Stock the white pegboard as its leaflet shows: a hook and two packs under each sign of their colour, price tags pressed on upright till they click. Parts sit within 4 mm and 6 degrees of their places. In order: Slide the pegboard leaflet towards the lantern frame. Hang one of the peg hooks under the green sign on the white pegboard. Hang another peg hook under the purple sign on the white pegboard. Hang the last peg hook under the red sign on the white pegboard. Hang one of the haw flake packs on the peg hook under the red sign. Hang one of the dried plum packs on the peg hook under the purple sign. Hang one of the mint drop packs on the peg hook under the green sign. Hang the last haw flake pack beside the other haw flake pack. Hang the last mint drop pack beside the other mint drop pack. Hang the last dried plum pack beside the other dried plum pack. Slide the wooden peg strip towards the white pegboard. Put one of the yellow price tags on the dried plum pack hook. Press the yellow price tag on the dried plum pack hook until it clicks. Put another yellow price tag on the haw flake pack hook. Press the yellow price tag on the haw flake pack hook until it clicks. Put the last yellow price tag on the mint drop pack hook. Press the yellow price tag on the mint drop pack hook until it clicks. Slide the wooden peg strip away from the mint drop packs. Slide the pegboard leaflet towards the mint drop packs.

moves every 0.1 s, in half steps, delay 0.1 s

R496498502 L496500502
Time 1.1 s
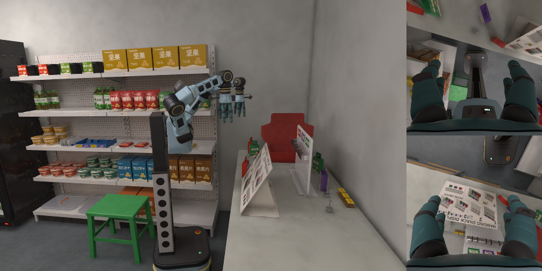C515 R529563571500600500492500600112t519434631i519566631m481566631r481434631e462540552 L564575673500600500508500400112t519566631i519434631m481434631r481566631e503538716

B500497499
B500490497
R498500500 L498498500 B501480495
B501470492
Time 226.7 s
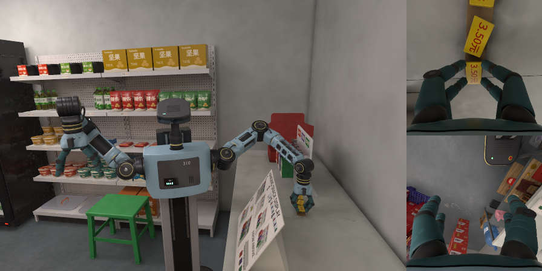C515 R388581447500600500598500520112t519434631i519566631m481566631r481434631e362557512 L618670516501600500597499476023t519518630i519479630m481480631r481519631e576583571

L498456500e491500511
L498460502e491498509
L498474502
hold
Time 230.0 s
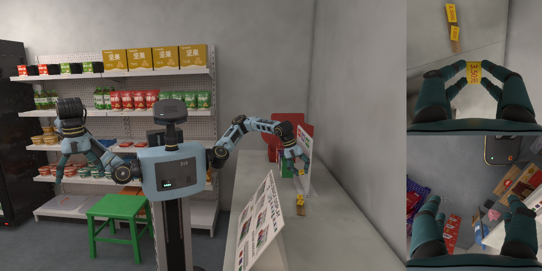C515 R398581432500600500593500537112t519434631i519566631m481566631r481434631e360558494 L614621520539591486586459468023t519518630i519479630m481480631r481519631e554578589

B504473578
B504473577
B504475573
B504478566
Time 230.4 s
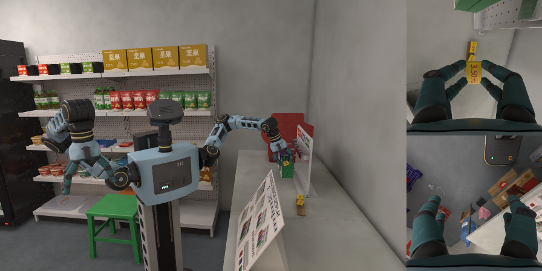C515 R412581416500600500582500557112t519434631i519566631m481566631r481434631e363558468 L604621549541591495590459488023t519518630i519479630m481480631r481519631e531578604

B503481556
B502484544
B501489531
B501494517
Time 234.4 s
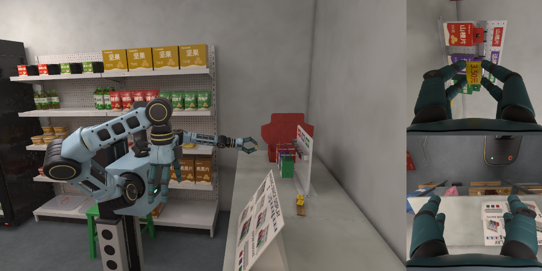C515 R471581404500600500520500598112t519434631i519566631m481566631r481434631e401558405 L586623628599512491512401498023t519518630i519479630m481480631r481519631e453604631

L567506441499514475500
L543506457499508484500
L528504470
L514502483
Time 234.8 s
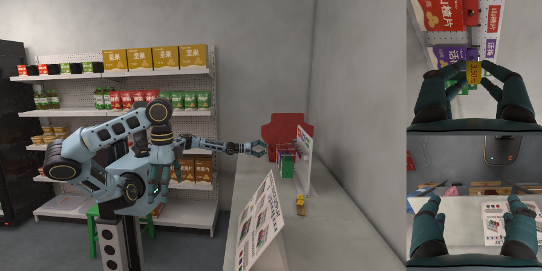C515 R471581404500600500520500598112t519434631i519566631m481566631r481434631e401558405 L597625618598498482498400498023t519518630i519479630m481480631r481519631e467610628

L506500492499500498500t500492498r500484494
hold
hold
L497498499
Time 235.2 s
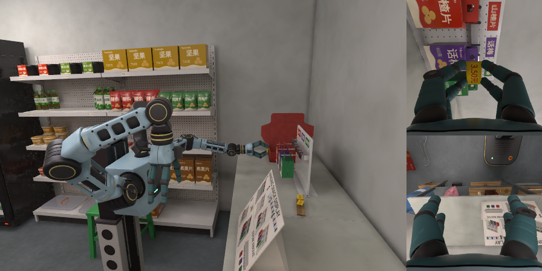C515 R471581404500600500520500598112t519434631i519566631m481566631r481434631e401558405 L599625617598497482496400498023t519519631i519480630m481480631r481519631e469611627

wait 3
L522498495499502498500t500488496i500520492m500521491r500479491
L546496492i500521492m500522491r500478491
L565496488497502499500
L568496489497500499500t500487496
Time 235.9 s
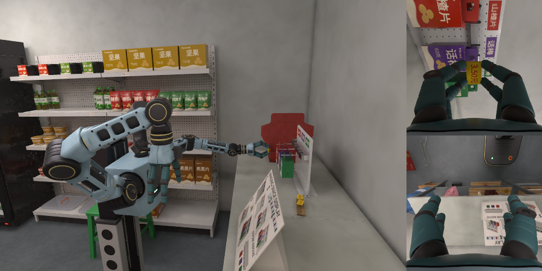C515 R471581404500600500520500598112t519434631i519566631m481566631r481434631e401558405 L602625616598496481496400499023t519519631i519480630m481481630r481519631e473612626

L556496491
L539496492499500498500
L527494493
L522494495
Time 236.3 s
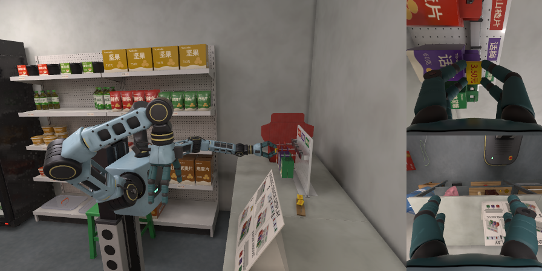C515 R471581404500600500520500598112t519434631i519566631m481566631r481434631e401558405 L612625614598495480495400500022t519518631i519480630m481481630r481519631e482614620

L514494498
hold
hold
hold
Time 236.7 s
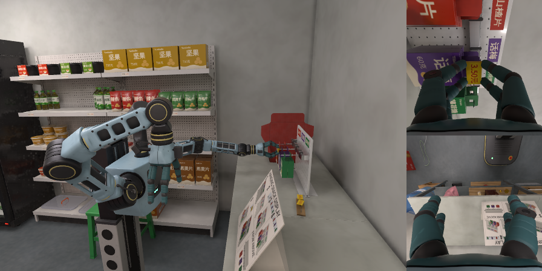C515 R471581404500600500520500598112t519434631i519566631m481566631r481434631e401558405 L615625614598495480495400500022t519518631i519480630m481481630r481519631e486614618

L497498499
hold
Lt500494498i500511496m500511496r500489496
Lt500499500i500499500m500499500r500499500
L496498499t500502500i500498500m500498500r500502500
L494498500t500504500i500496500m500496500r500504500
L492498500t500508500i500494500m500494500r500507500
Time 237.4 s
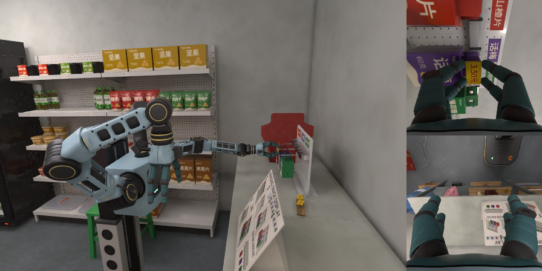C515 R471581404500600500520500598112t519434631i519566631m481566631r481434631e401558405 L615625614598495480495400500026t519520631i519477631m481478631r481521631e486614618

L490498501t500507500i500494500m500494500
L485500500i500497500m500497500
L480500502499500503500t500501500
L479500500
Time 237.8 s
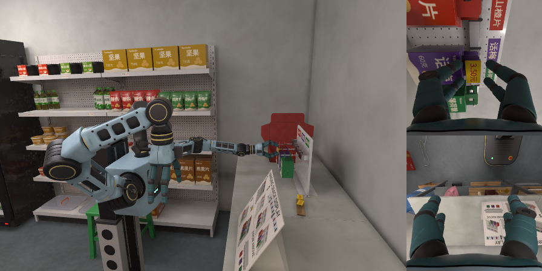C515 R471581404500600500520500598112t519434631i519566631m481566631r481434631e401558405 L613625614598495481495400500039t519527631i519472631m481473631r481527631e484614619

L484500501499500503500
hold
hold
hold
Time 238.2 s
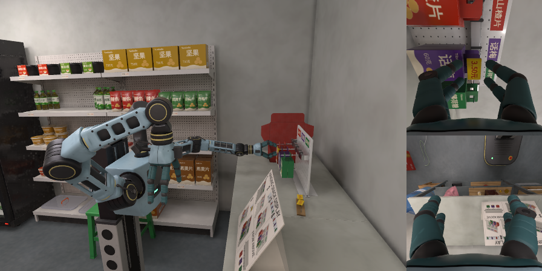C515 R471581404500600500520500598112t519434631i519566631m481566631r481434631e401558405 L611625614598496481496400501038t519527631i519472631m481473631r481527631e482614621

hold
Lt500494500i500505500m500505500r500494500
Lt500488500i500511500m500511500r500488500
Lt500488500m500511500r500488500
Lt500495500i500510500m500506500r500495500
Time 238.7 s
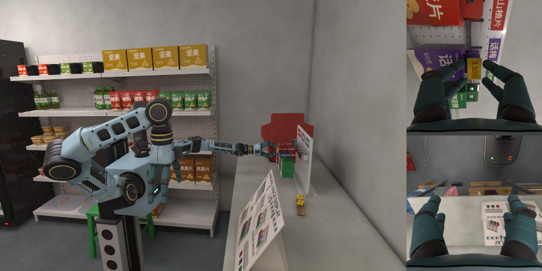C515 R471581404500600500520500598112t519434631i519566631m481566631r481434631e401558405 L611625614598496481496400501025t519519631i519478631m481479631r481520631e482614621

Lt500497500i500504500m500504500r500496500
Lt500499500m500501500r500499500
Lt500494498i500505498m500508498r500491497
Lt500499500i500502500m500502500r500498500
Lt500495498i500508497m500508497r500492497
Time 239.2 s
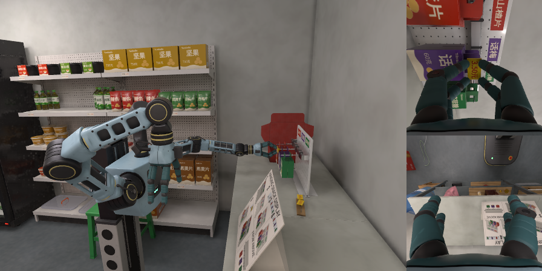C515 R471581404500600500520500598112t519434631i519566631m481566631r481434631e401558405 L611625614598496481496400501013t519514631i519485630m481485631r481514631e482614621

L501496497t500502501i500499501m500499501r500502501
L506496498
L511496496
L513496496m500498501
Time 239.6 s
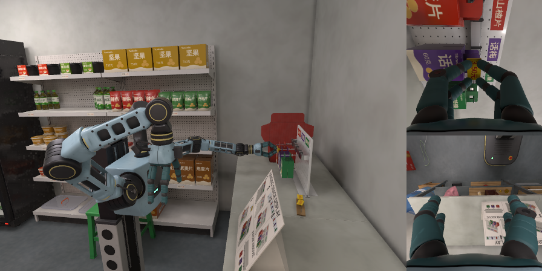C515 R471581404500600500520500598112t519434631i519566631m481566631r481434631e401558405 L612625614598496480496400501009t519513631i519488630m481488630r481512630e482614620

L515496495i500499501
L519496494m500498501
L521498493500500500500
L523500493
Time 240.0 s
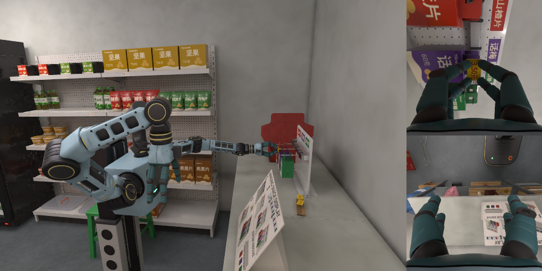C515 R470581404500600500520500598112t519434631i519566631m481566631r481434631e401558405 L613624614598496481496400501011t519514631i519487630m481488630r481513631e484614619

Li500497502m500497502r500501500
Lm500496502
L515502493
L509502495i500496503m500495503
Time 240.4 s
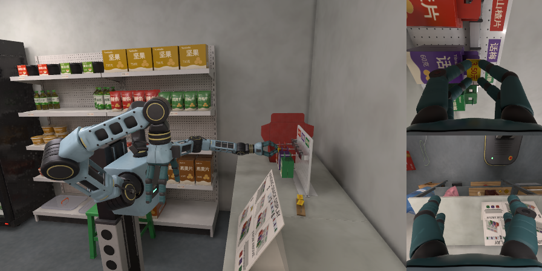C515 R469581404500600500520500598112t519434631i519566631m481566631r481434631e401558405 L613624614598497480497400500010t519514631i519488630m481488630r481514631e485613618

L505502494i500495503r500500501
L501502496m500494503
L498502494
L497500497i500496502m500495502
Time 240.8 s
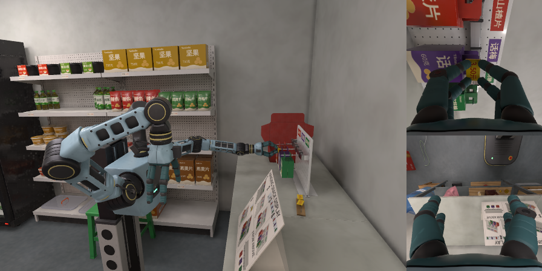C515 R470581404500600500521500598112t519434631i519566631m481566631r481434631e401558405 L613624614598497481497400501012t519514631i519486631m481487631r481514631e484613619

L495500497
L493500498i500496501m500496501
L493500498
Li500499500m500502499
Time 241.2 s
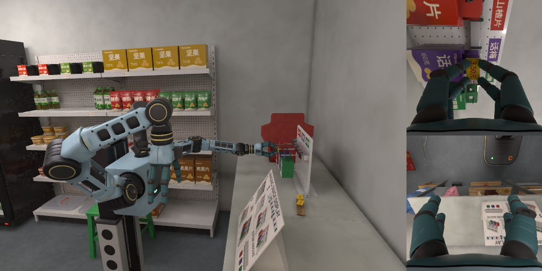C515 R471581404500600500521500598112t519434631i519566631m481566631r481434631e401558405 L612625614598497481497400501013t519514631i519485632m481484633r481514632e483613620

Li500502499
Lm500503499
Li500503499m500502499
hold
